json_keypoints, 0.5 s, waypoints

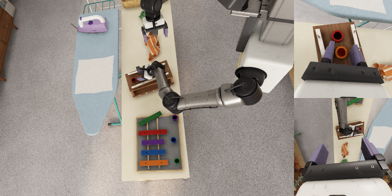R 515 69 600, -6 25 -97, 82 57 10, 94. L 682 106 157, 77 21 -60, 26 -97 -1, 45. Base. Camera 190 682 1483, 27 -30 -92, -93 -32 -17
{"right": {"points": [522.1, 38.5, 716.4, 468.7, 36.6, 594.7, 561.9, 101.2, 606.2]}, "left": {"points": [589.6, 80.2, 228.8, 690.6, 74.4, 156.7, 673.7, 137.0, 157.1]}, "base": [0.0, 0.0, 0.000]}

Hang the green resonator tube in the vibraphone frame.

{"right": {"points": [521.9, 38.6, 716.2, 468.5, 36.7, 594.5, 561.7, 101.3, 606.0]}, "left": {"points": [539.8, 134.8, 255.5, 642.8, 128.6, 183.4, 619.6, 200.7, 183.8]}}
